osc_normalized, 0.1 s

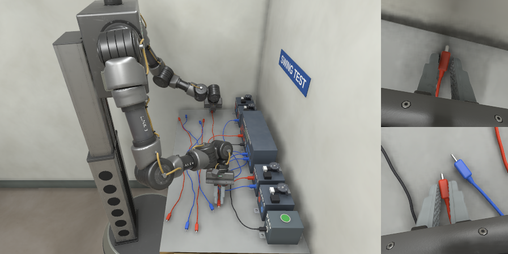R 354 -348 798, -14 -48 -86, -96 28 0, 13. L 512 361 798, 10 49 -86, 98 -20 0, 18. Base. Camera 146 -963 1590, 13 82 -56, 98 -18 -3

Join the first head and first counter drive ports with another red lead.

[0.000, 0.000, 0.000, 0.000, 0.000, 0.000, 1.00, 0.000, 0.000, 0.000, 0.000, 0.000, 0.000, 1.00, 0.000, 0.000, 0.000]
